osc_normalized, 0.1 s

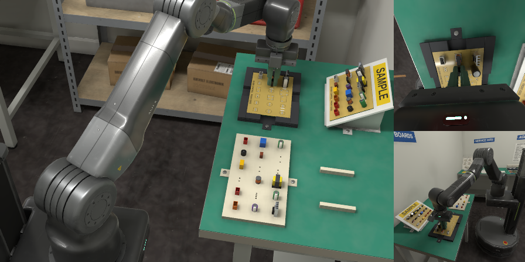R 433 590 18, 0 0 -100, 100 -4 0, 5. Base. Camera 374 -618 960, -9 72 -69, 99 14 1

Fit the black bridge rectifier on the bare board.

[0.000, 0.000, 0.000, 0.000, 0.000, 0.000, 0.64, 0.000, 0.000, 0.000]
